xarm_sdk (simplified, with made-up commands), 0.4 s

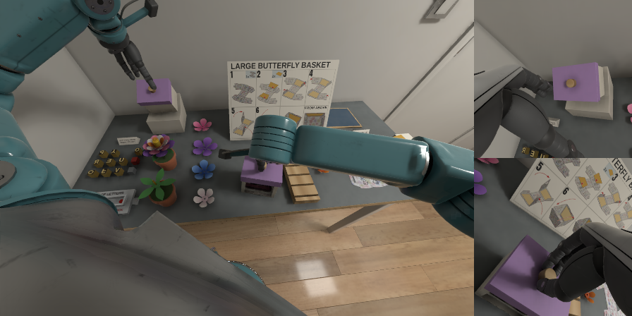R 424 113 127, -1 -5 -100, 96 28 -3, 14, tips 15 30 124, 21 58 126, 4 59 125. L 409 508 284, 12 -9 -99, -22 -97 6, 96, tips 15 12 123, 21 -106 124, 4 -106 125. Base. Camera 150 38 510, 52 31 -79, 51 -86 0
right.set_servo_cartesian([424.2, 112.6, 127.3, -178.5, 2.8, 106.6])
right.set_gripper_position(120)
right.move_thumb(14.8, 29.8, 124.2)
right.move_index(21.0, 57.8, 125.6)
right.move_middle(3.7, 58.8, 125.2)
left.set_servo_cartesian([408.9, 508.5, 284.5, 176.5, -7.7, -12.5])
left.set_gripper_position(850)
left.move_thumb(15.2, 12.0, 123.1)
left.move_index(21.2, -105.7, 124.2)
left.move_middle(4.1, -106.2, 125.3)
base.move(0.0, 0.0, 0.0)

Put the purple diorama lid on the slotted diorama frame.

right.set_servo_cartesian([424.0, 112.1, 123.3, -180.2, 0.6, 106.5])
right.set_gripper_position(0)
right.move_thumb(15.3, 37.7, 122.2)
right.move_index(21.0, 52.2, 124.0)
right.move_middle(4.2, 56.2, 124.2)
left.set_servo_cartesian([408.7, 508.4, 284.6, 176.5, -7.7, -12.5])
base.move(0.0, -0.1, 0.0)
